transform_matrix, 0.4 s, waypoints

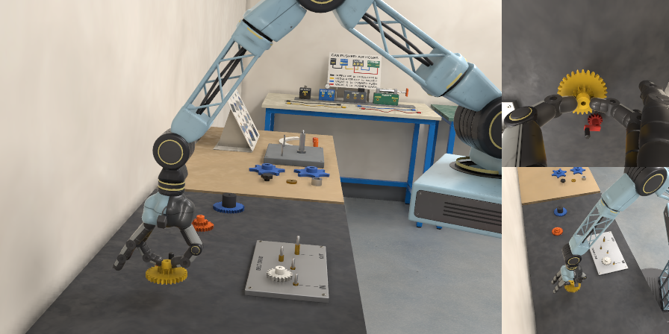R 685 344 943, 5 1 -100, 93 36 5, 18, tips 0 -25 157, 30 101 174, 0 17 160, -30 101 174. Base. Camera -71 1460 1521, 43 -87 -24, -89 -46 6
matrix: -0.358 0.932 0.050 0.685 0.934 0.358 0.008 0.344 -0.011 0.050 -0.999 0.943; gripper: 0.018; thumb: 0.000 -0.025 0.157; index: 0.030 0.101 0.174; middle: 0.000 0.017 0.160; ring: -0.030 0.101 0.174
base: 0.000 0.000 0.000

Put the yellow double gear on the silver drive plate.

matrix: -0.367 0.929 0.044 0.632 0.930 0.367 0.010 0.261 -0.007 0.044 -0.999 0.960; gripper: 0.004; thumb: 0.000 -0.018 0.154; index: 0.030 0.099 0.175; middle: 0.000 0.006 0.154; ring: -0.030 0.099 0.175
